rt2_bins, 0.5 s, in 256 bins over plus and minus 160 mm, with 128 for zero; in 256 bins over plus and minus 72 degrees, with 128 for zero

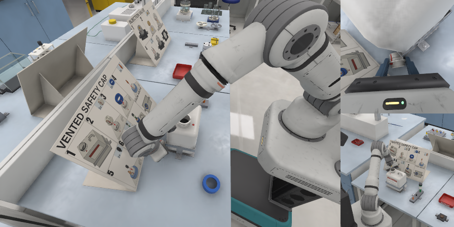R 525 317 27, 4 -45 -89, -89 38 -23, 45. Base. Camera 344 571 582, 30 -58 -76, -89 -46 0

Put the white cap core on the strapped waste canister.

0 118 161 138 131 130 119 173 128 128 128
